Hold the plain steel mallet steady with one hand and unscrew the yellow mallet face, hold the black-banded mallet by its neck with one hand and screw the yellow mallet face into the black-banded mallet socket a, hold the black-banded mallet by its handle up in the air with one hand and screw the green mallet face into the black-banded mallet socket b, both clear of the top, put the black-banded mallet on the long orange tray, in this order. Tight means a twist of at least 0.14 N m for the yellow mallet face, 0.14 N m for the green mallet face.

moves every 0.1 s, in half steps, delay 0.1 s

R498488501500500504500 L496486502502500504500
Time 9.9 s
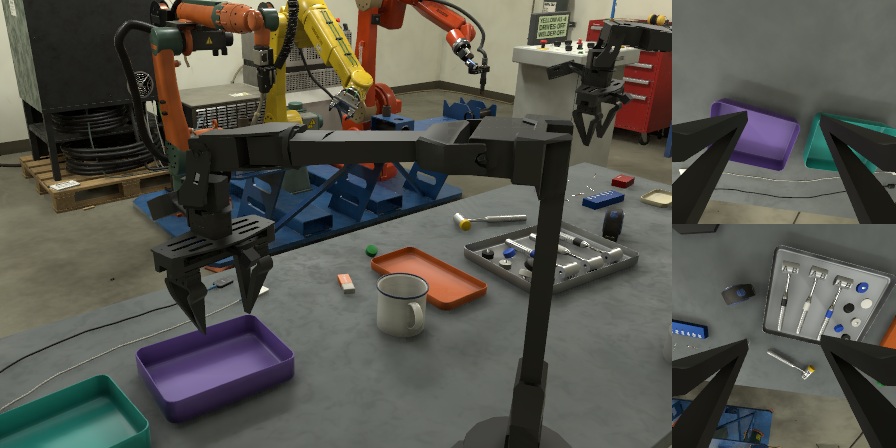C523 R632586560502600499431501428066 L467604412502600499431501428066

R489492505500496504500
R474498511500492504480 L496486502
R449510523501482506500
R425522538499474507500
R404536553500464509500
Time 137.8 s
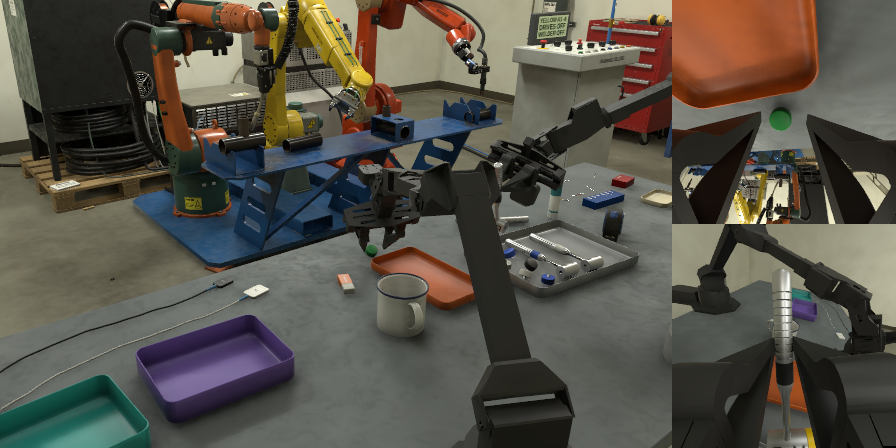C523 R572595526428519433431489571015 L520641544490587548404504473041

R470442614433536469500 L496470513
R472444617433534469500
R477448615435534472500
R481450606439530477500
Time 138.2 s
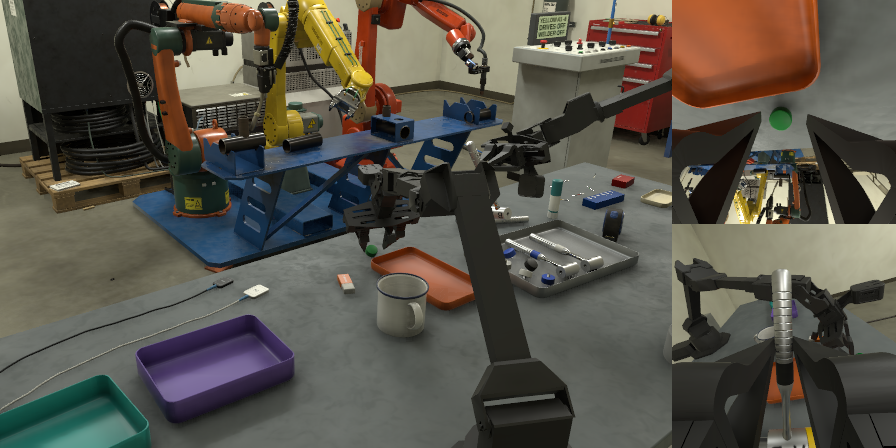C523 R568591542419515443449531580015 L520641544490587548404504473041

R486454583452524484500
R489456559465518493500
R493458535479510499500
hold
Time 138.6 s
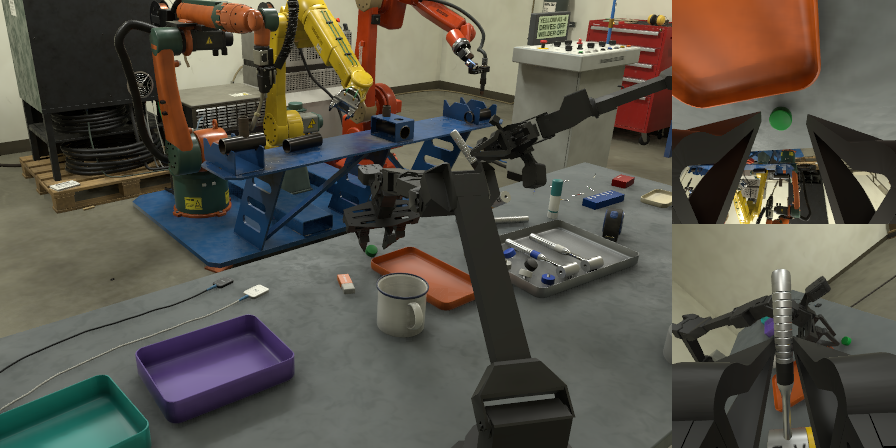C523 R566589556414512451467560573015 L520641544490587548404504473041

hold
R496462509
hold
hold
hold
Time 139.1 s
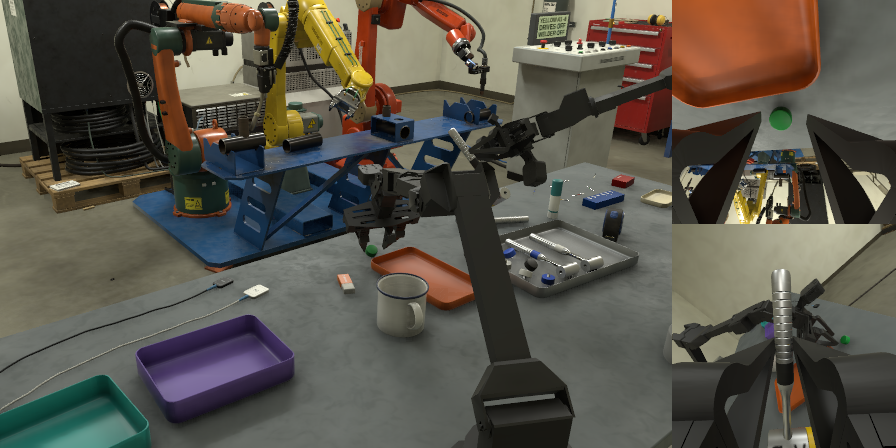C523 R566589557413511452469563571015 L520641544490587548404504473041

L497474517508492503500
L497478521509486504500
L500484527509482509500
L505490533510484511500
L502494535509488509500
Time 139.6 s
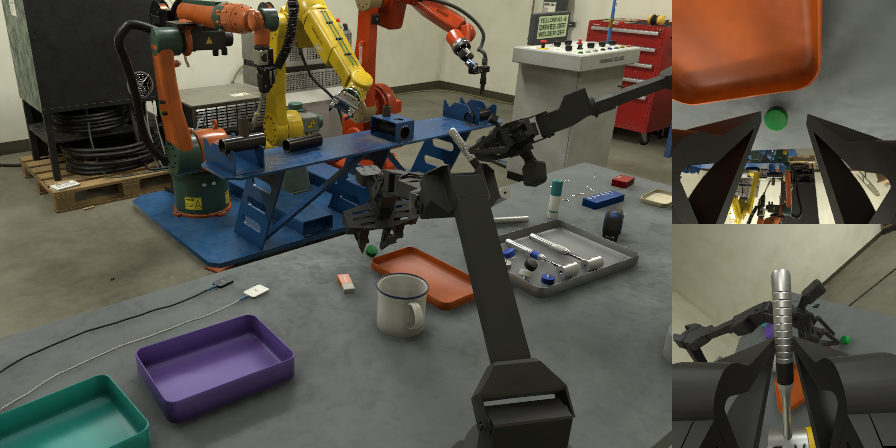C523 R566589557413511452469563571015 L518641545487587548405504468041

L496498531
L488494526
L488486521507498501500
L489478519
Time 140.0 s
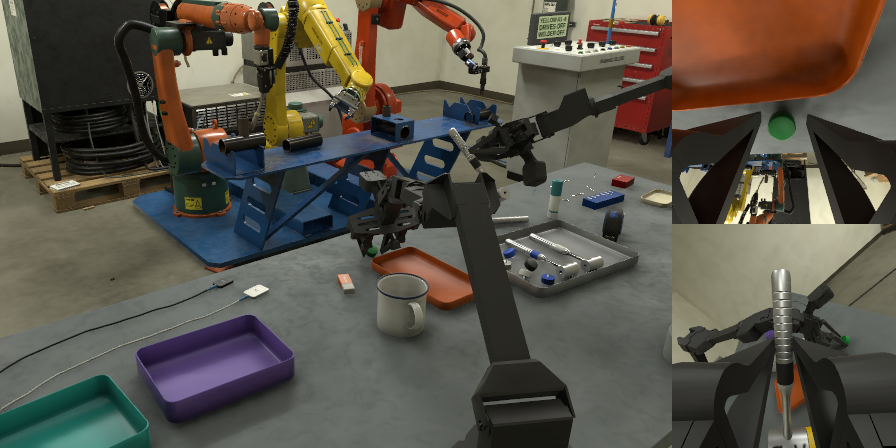C523 R566589557413511452469563571015 L519646548481586547407500462041

hold
L490476512
hold
hold
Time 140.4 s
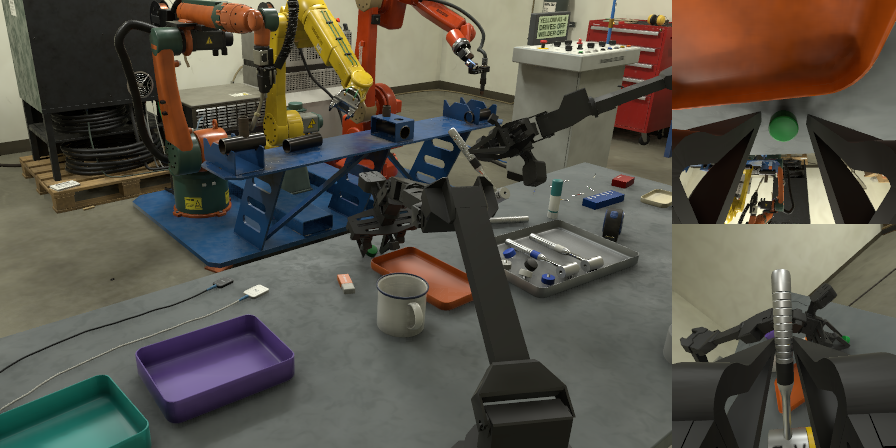C523 R566589558413511452469563571015 L519646549481586548407501462041

L494476510
L498476510
L499476512504498500500
L500476513504498500460
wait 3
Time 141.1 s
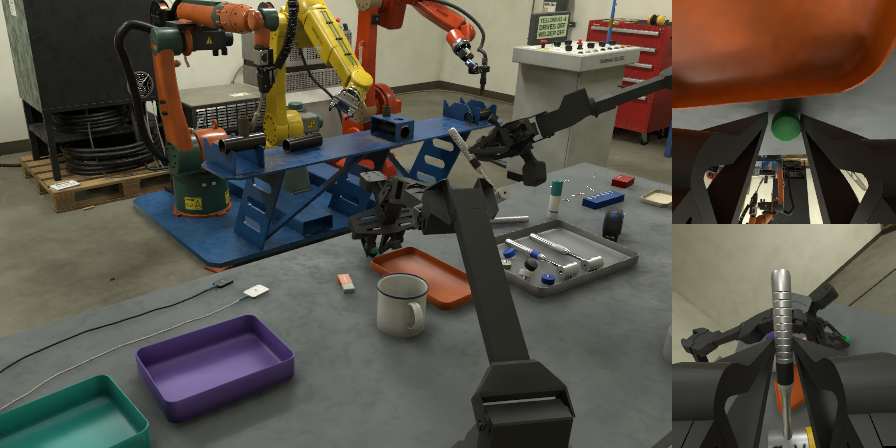C523 R566589558413511452469563571015 L520646550481586547408501462025

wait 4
L494458510507500501500
L494438510
L497416504508498507500
L504388496508498516500
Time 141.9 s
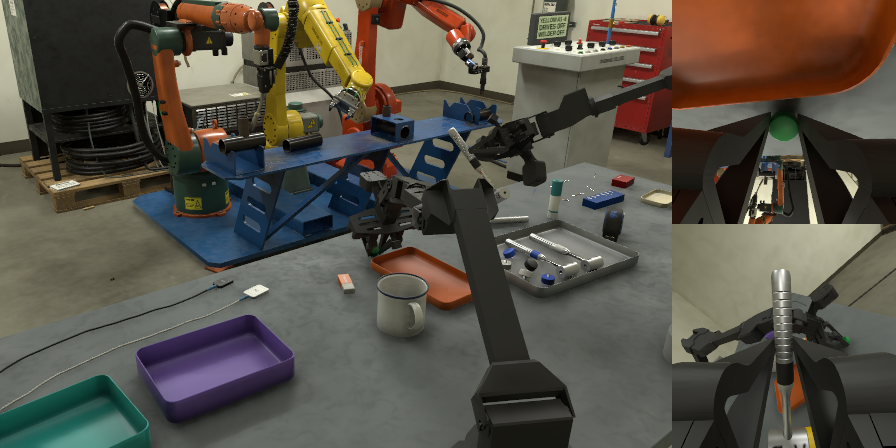C523 R566589558413511452469563571015 L520646549482586547408501462024

L525352483515500535500
L554324470521506550500
L588316458525518563500
L611318449531528570500
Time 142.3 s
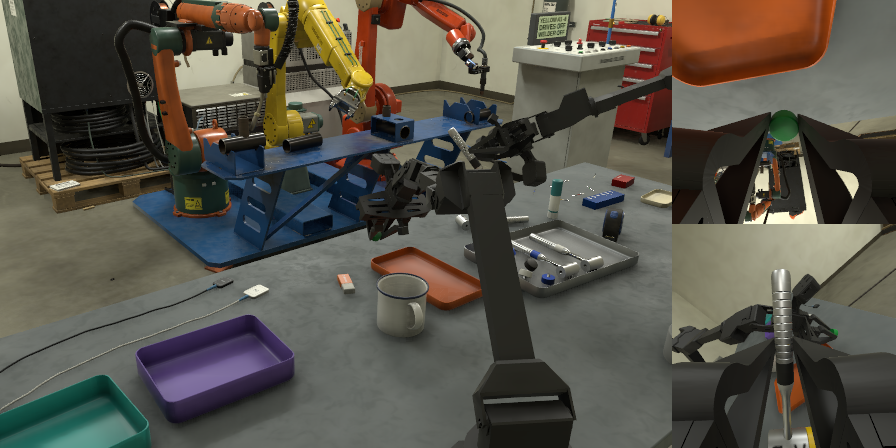C523 R566589558413511452469563571015 L520635546469583547409489459024

L624328440534538568500
L630340434536544563500
L631358427534552554500
R496464504 L633374417533558548500
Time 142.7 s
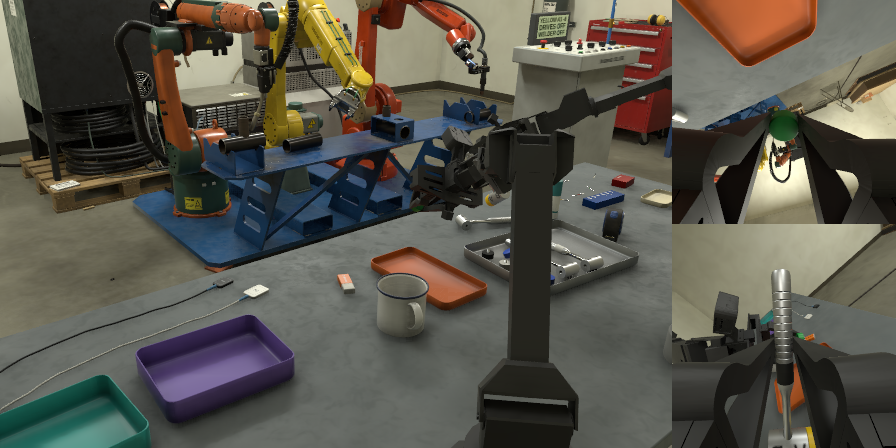C523 R566589558413511452469563571015 L541613535452559565413460472024

R487462497 L637392407530564541500
R477458485498502510500 L638412397526566534500
R461458468497500513500 L630434399521564528500
R449460447496500513500 L613456414516558523500
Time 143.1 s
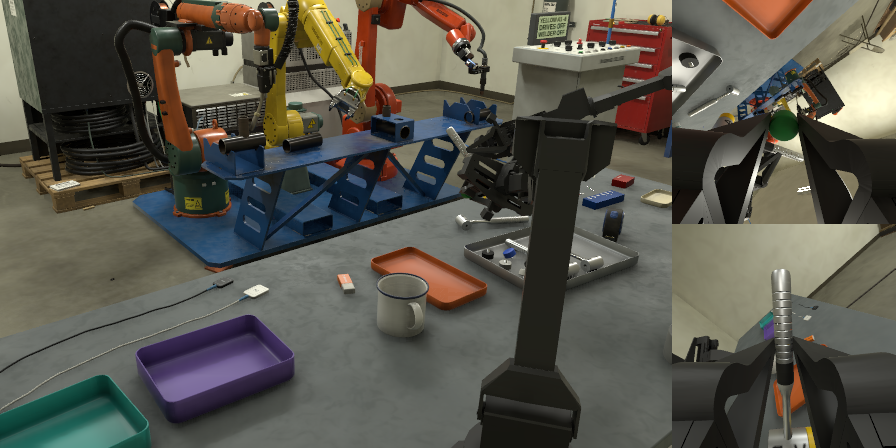C523 R565588558412511453470563571015 L562601521467540586417444494024

R441464431494498514500 L580478451511544517500
R440464429494498514500 L546492490508530512500
R450464440494498514500 L519496515
R463464454 L504494525
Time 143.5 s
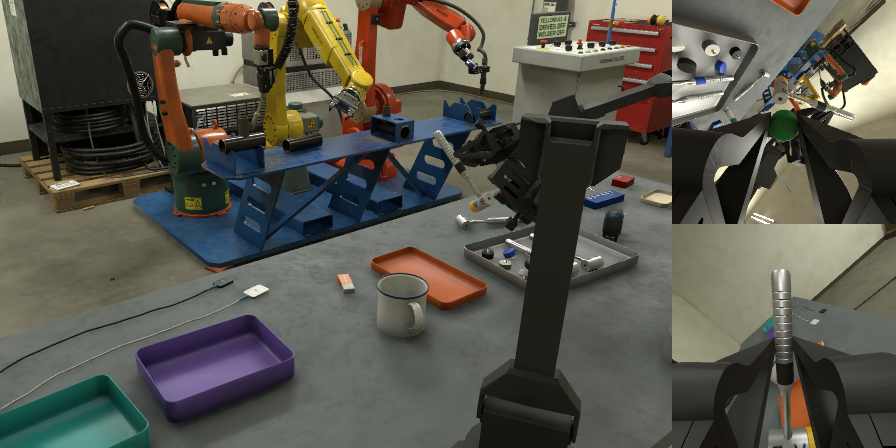C523 R556589549412507452467564570015 L575600513485534593423437511024

R478462473 L496496522
hold
hold
R495458498498500510500
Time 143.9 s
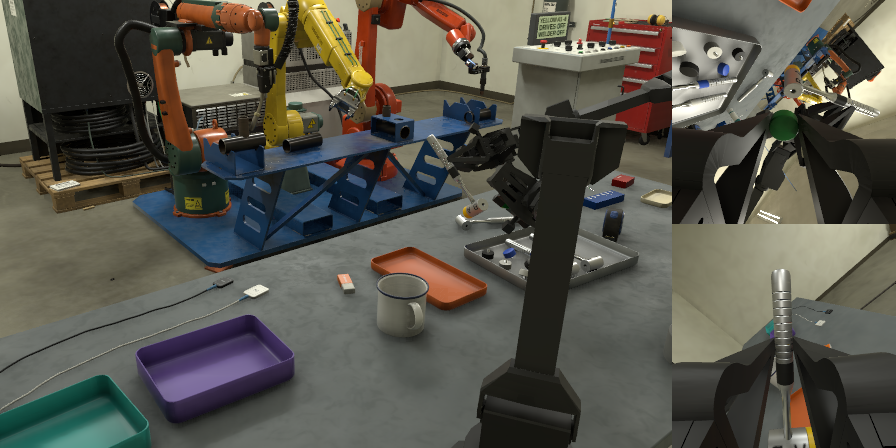C523 R553589545412506452467564569015 L575603515486535593424436513024

hold
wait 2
L497476513512486479500
L495476516518472455500
L494476519524454423500
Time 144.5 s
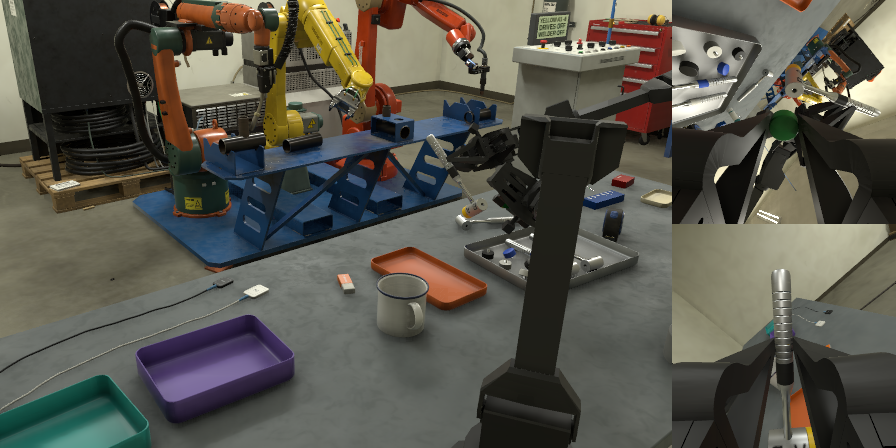C523 R553589545412506452467565569015 L575603515486534593423437512024

L496476520530442400500
L497478521534432385500
L494480523534428380500
L493482521535426377500
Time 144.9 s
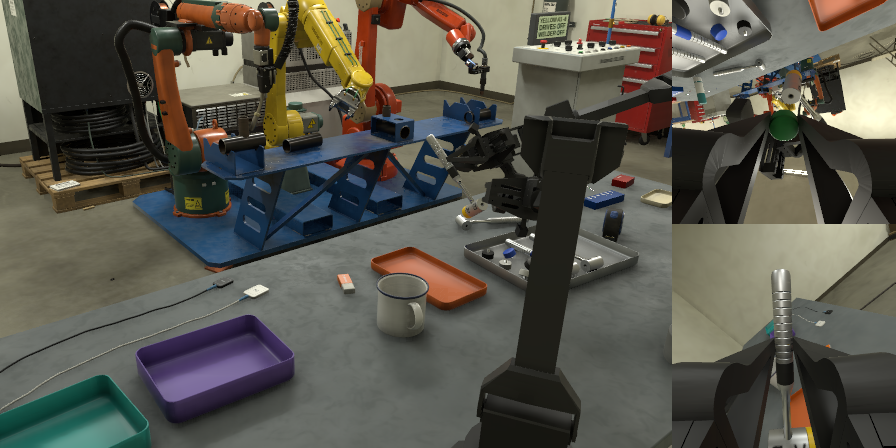C523 R553589545412505452467565569015 L573603517477533591405474485024

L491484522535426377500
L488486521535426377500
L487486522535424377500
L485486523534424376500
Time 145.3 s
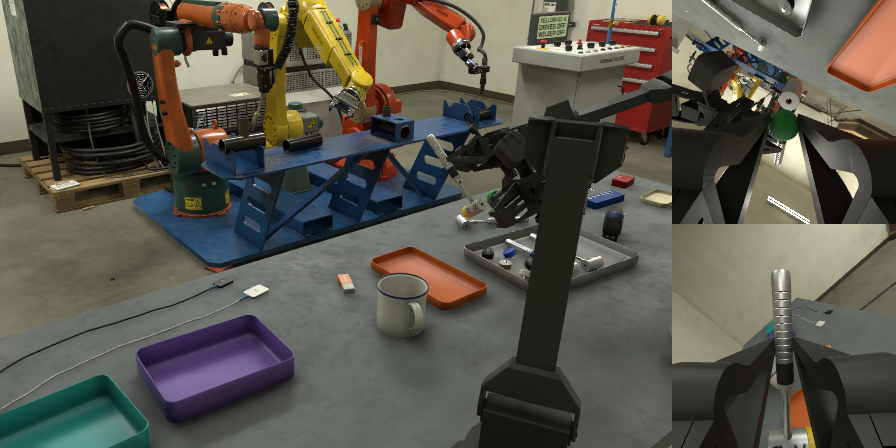C523 R553589545412505452467565569015 L571604520462540583431548446024

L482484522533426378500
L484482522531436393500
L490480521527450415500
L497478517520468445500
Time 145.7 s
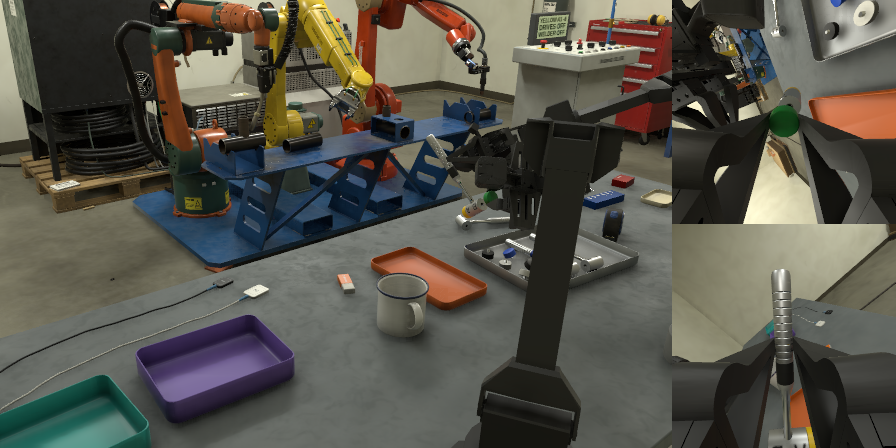C523 R553589545412505452467565569015 L569605523461554575501581442024

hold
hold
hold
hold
